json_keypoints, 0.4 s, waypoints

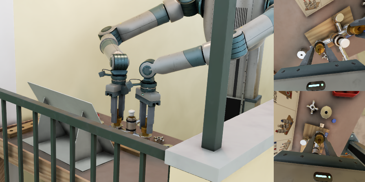R 552 -345 90, 0 0 -100, -100 6 0, 39. L 584 -182 90, 0 0 -100, -52 -85 0, 48. Base. Camera 2038 575 701, -84 -47 -26, -50 87 4
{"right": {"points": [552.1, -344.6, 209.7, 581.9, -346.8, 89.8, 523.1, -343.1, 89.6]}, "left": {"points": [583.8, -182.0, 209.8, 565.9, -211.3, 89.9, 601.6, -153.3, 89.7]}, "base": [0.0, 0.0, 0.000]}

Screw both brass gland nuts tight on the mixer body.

{"right": {"points": [552.4, -345.1, 209.6, 562.7, -365.7, 89.6, 541.6, -325.2, 89.5]}, "left": {"points": [583.0, -182.4, 209.4, 596.4, -213.7, 89.4, 569.5, -151.0, 89.4]}, "base": [0.4, 0.0, 0.000]}
